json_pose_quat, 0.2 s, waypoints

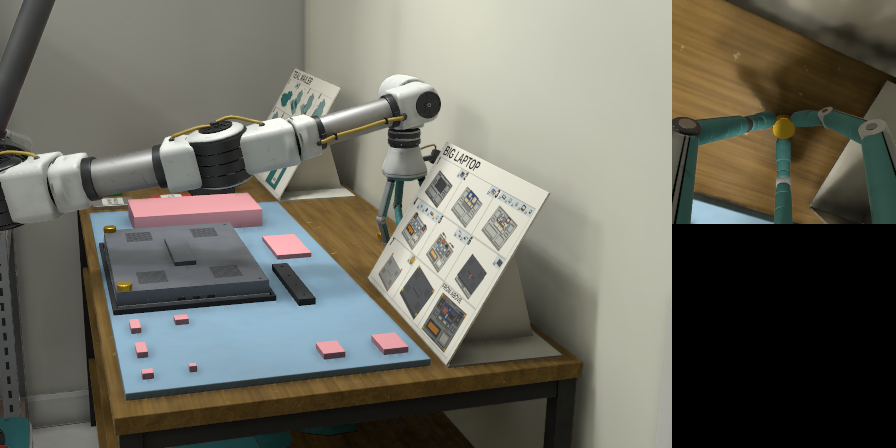R 856 -274 25, 4 -1 -100, -14 -99 0, 18, tips 0 -15 199, 13 7 200, -15 8 199. Base. Camera 228 -1886 553, 28 92 -27, 96 -29 1
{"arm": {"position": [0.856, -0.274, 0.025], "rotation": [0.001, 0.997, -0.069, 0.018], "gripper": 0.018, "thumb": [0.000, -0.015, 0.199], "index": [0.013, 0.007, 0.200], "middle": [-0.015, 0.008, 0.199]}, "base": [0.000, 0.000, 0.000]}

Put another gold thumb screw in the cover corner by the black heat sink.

{"arm": {"position": [0.855, -0.272, 0.053], "rotation": [0.001, 0.998, -0.063, 0.018], "gripper": 0.003, "thumb": [0.000, -0.011, 0.198], "index": [0.006, 0.004, 0.197], "middle": [-0.008, 0.004, 0.197]}}
